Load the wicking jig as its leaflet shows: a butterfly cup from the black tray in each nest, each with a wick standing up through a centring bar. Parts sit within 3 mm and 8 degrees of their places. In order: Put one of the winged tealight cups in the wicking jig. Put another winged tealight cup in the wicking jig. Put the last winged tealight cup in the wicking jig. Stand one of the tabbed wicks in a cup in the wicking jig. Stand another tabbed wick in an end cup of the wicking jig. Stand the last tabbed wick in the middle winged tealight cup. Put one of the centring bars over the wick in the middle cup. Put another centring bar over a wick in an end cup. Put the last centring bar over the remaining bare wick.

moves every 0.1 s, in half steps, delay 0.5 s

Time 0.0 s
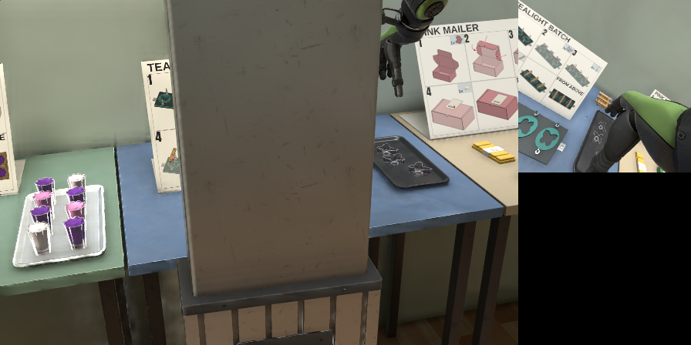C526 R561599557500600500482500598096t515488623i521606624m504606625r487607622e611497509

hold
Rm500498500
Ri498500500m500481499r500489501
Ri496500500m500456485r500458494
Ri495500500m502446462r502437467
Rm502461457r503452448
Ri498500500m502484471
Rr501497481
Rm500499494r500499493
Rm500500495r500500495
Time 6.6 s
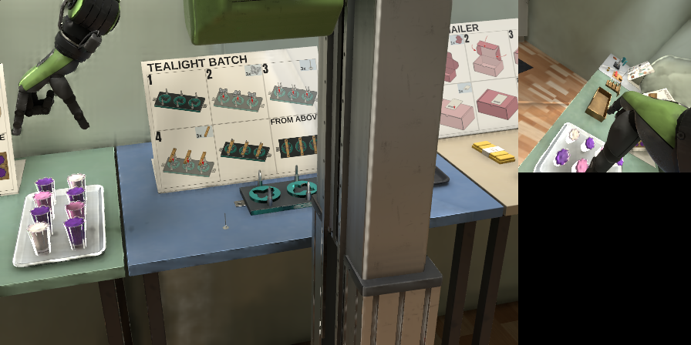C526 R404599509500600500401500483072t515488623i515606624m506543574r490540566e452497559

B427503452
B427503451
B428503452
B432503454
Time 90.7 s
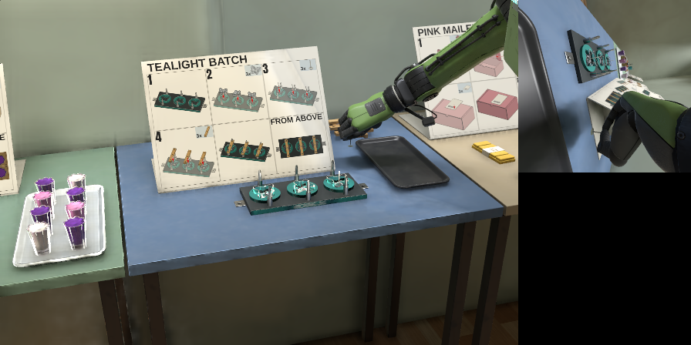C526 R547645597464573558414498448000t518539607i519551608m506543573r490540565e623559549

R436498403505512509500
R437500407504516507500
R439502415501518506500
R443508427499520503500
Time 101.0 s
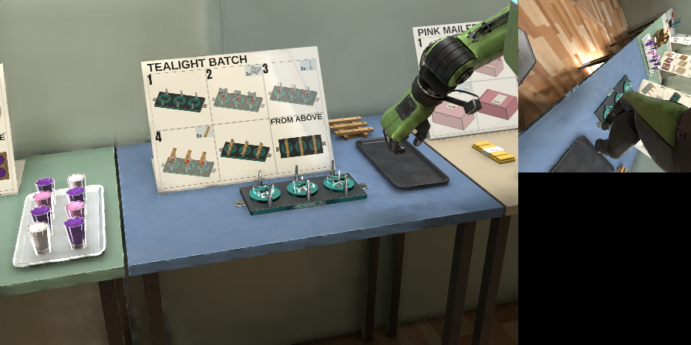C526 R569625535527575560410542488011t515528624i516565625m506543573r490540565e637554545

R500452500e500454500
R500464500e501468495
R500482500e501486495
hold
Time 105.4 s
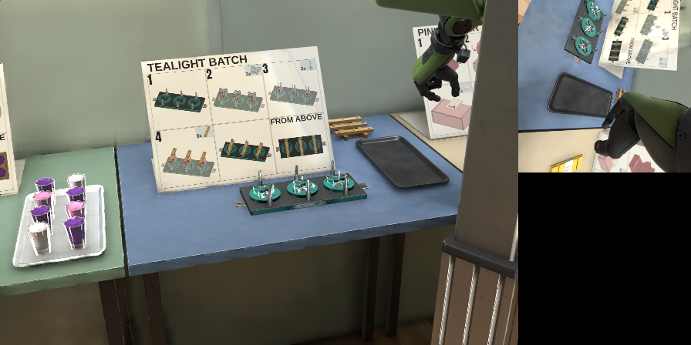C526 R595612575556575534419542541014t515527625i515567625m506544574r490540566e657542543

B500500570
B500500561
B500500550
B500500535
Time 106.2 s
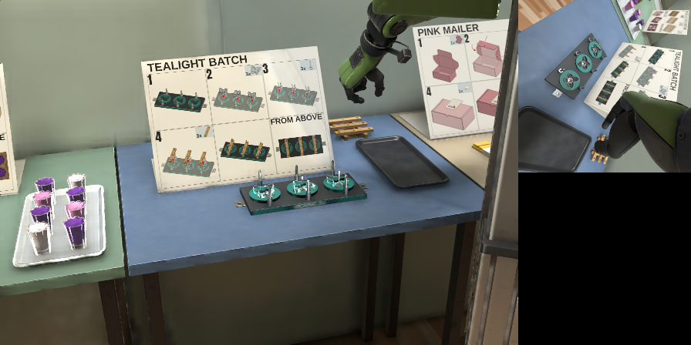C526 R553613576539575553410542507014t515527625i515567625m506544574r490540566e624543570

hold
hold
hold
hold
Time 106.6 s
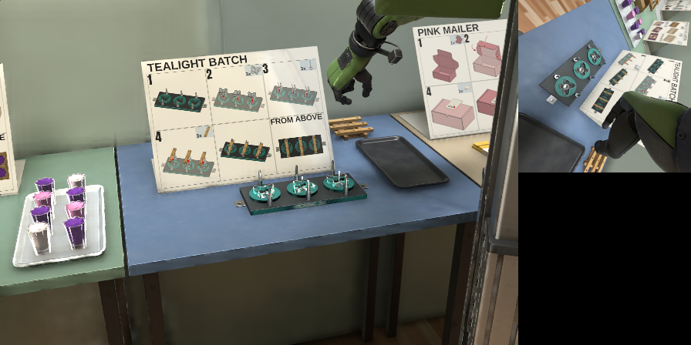C526 R548612575536575555409542503014t515527625i515567625m506544574r490540566e617542574

hold
R500506500498504501500
R501514502498508504500
R504522502494514506500
R504530502493520508500
R505540504492526509500
R505546504491528512500
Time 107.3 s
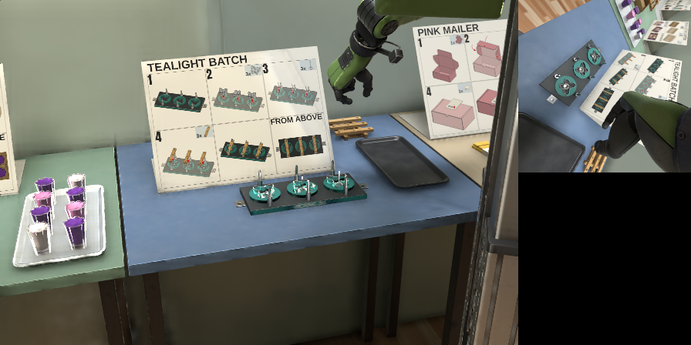C526 R548612575536575555409542503014t515527625i515567625m506544574r490540566e617542574

R505548504489530513500
R507548505489532513500
R506544506491530512500
R505538504493524511500
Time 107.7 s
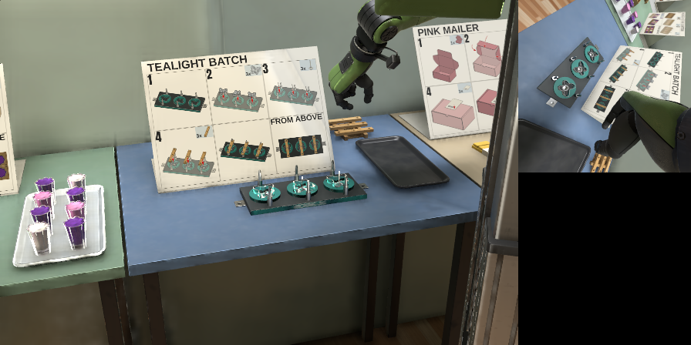C526 R549617576539578549408539510014t515527625i515567625m506544574r490540566e619544572

R504530502493520508500
R504524502494516506500
R502516503498512504500
R501510502499508503500
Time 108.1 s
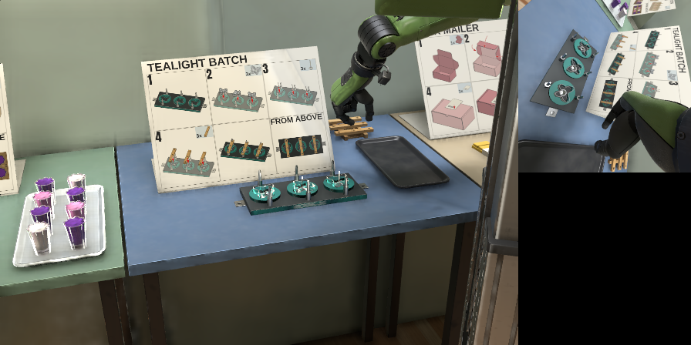C526 R550627576540585534409532528014t515527625i515567625m506544574r490540566e620549565

R500506500
R500502500
hold
R500498500500500500500
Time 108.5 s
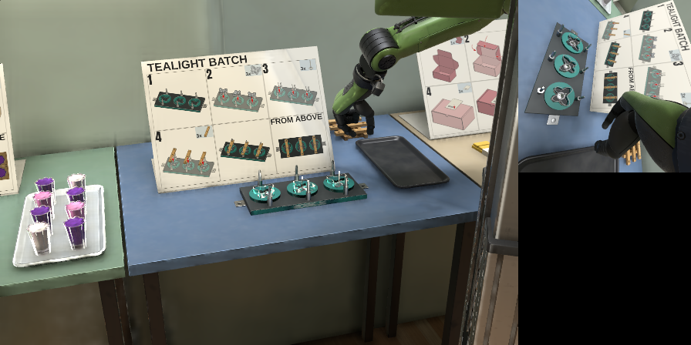C526 R551635577539589523413528541014t515527625i515567625m506544574r490540566e620553561

hold
R500490500e500488500
R500474500e500474500
R499462498e500460500
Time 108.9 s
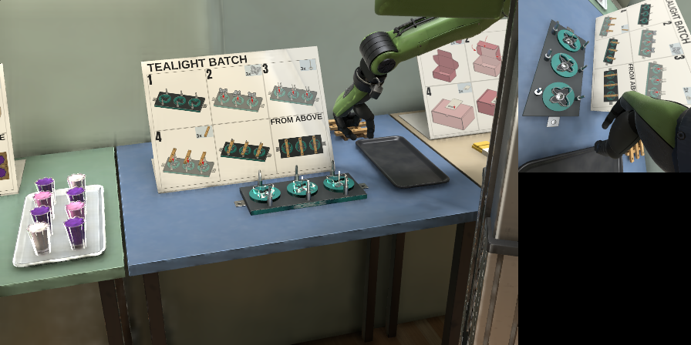C526 R551636577539589522414527543014t515527625i515567625m506544574r490540566e620553561

R499462498e500462500
R500472500e499472498
hold
hold
hold
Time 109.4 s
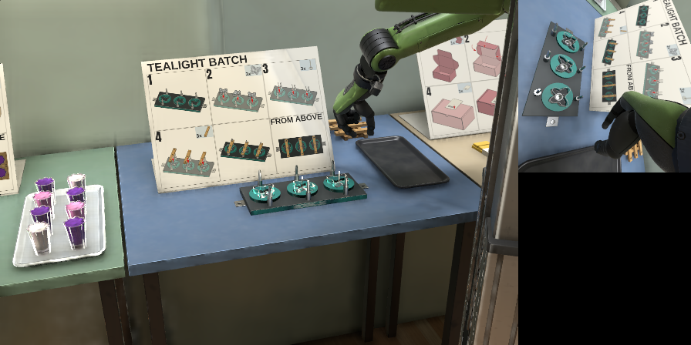C526 R551633577539589521414527543014t515527625i515567625m506544574r490540566e621551561

hold
hold
hold
hold
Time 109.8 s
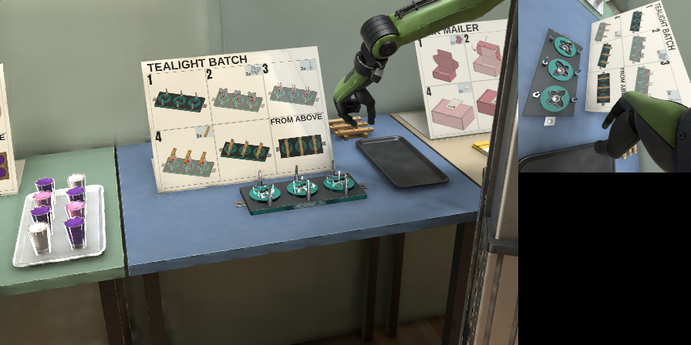C526 R552628577539589521414528543014t515527625i515567625m506544574r490540566e620545561

R503502512502502499500
R506504526503508498500
R512506544506514499500
R515508558508518498500
R519510577512524497500
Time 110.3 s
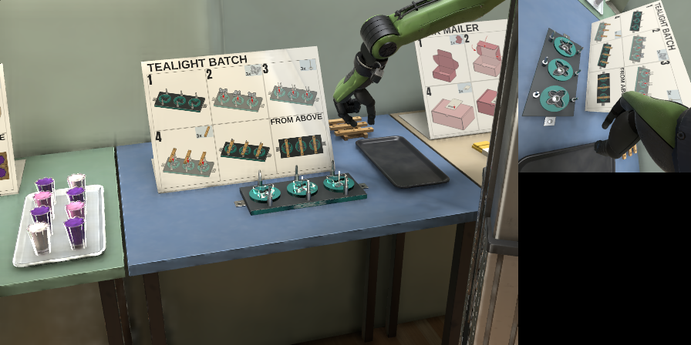C526 R551628577539589521414527543014t515527625i515567625m506544574r490540566e620545561

R522512589515530498500
R524512597516532500500
R522512601515532503500
R519512605516532504500
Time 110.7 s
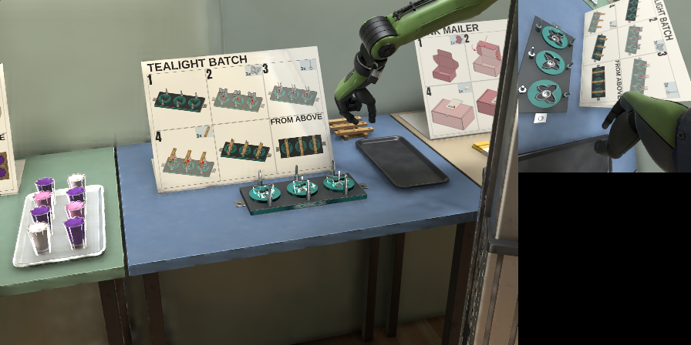C526 R554629585542588522418527551014t515527625i515567625m506544574r490540566e619543565

R517512606517532506500
R516512607516530507500
R511512607516528507500
R502512607515528510500
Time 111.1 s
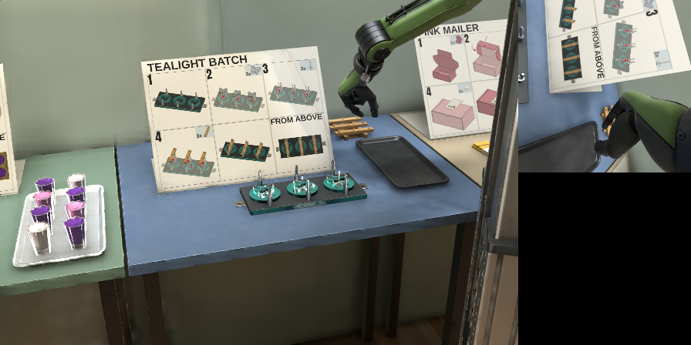C526 R559632604547586521432520571014t515527625i515567625m506544574r490540566e614542570

R494514605513528514500
R483520598510526517500
R472528588506524522500
R462532566501520522500
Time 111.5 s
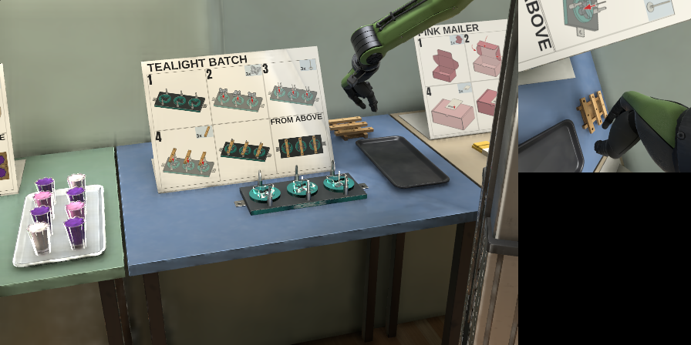C526 R562635623548586520447510584014t515527625i515567625m506544574r490540566e609544573

R458530547499516522500
R462526529499510519500
R468524516497506515500
R482520508
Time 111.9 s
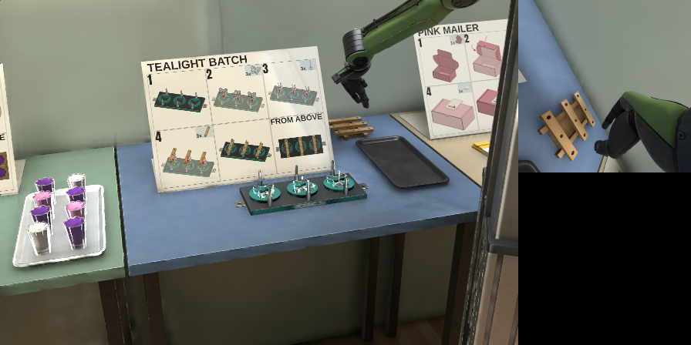C526 R560641645541590516466499594014t515527625i515567625m506544574r490540566e593554574

R494516501498502504500
R500508500
hold
hold
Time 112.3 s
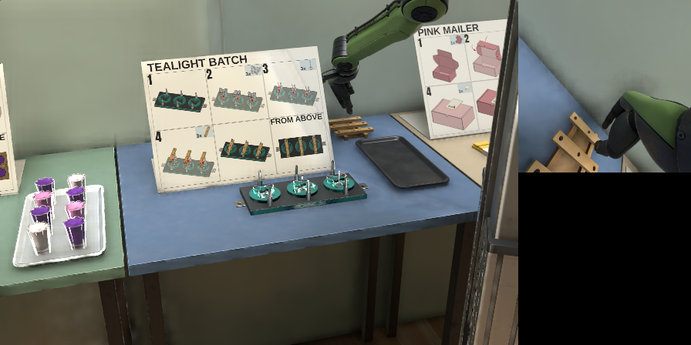C526 R552647652531594512475496597014t515527625i515567625m506544574r490540566e581558574

hold
hold
hold
R498498501
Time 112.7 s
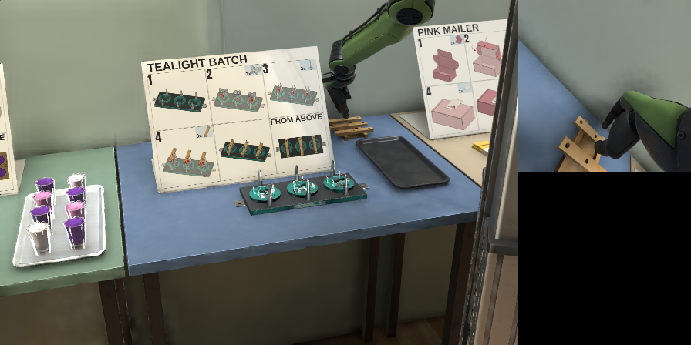C526 R551650653528595510476497597014t515527625i515567625m506544574r490540566e574560574

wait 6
R502510499498498501500
R502518499
R502520499497500502500
R500518500
R500514500498500501500
R500510500
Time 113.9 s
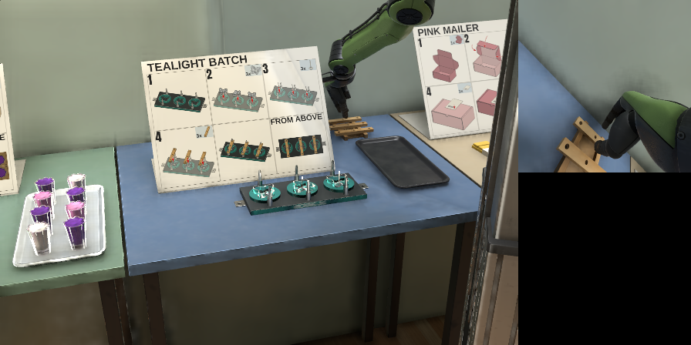C526 R550650653528595510476497597014t515527625i515567625m506544574r490540566e573560574

hold
R500502500500500500500
hold
hold
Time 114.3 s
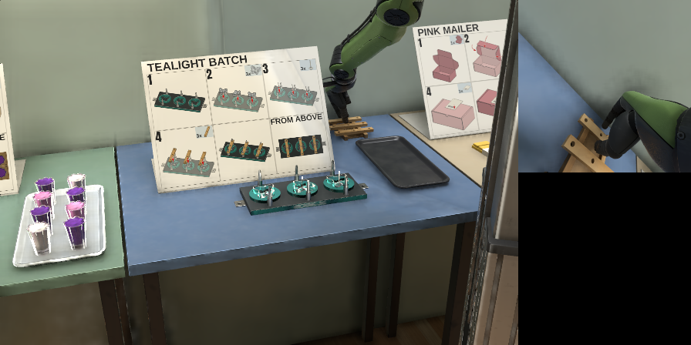C526 R550654653527596508475498597014t515527625i515567625m506544574r490540566e567560574

hold
hold
R502500499
hold
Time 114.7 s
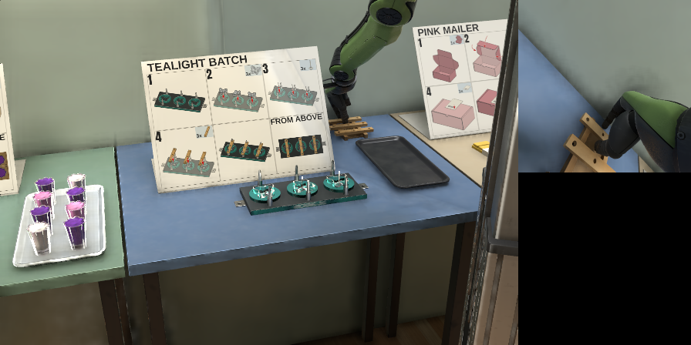C526 R550655653527596508475499597014t515527625i515567625m506544574r490540566e565560574

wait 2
Rt500506500i500495500
hold
Rt500505500i501495500
Rt500505500i501495500
Rt500505500i501495500
Rt500502499i500497499
Rm500500499r500500499
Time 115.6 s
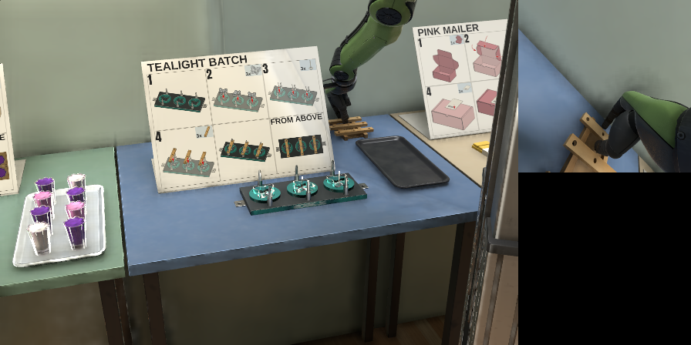C526 R551655653527596508475499597012t515528625i515566625m506544574r490540566e565560574

Rm500500498r500500498
Ri500499499
Rm500500498
hold
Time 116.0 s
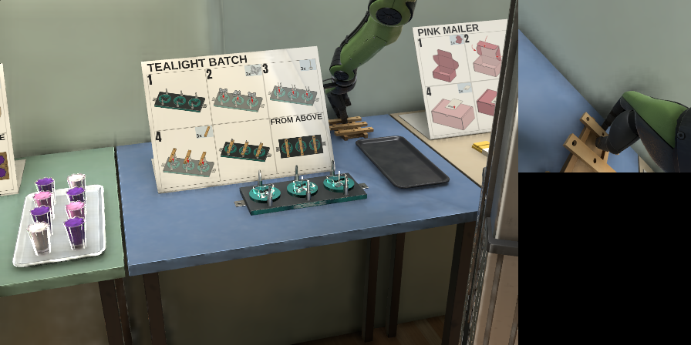C526 R551655653527596508475499597004t515533625i516561626m506544574r490540566e565560574

hold
R500490500502500499500
R502480499503500498500
R504474500505496497500
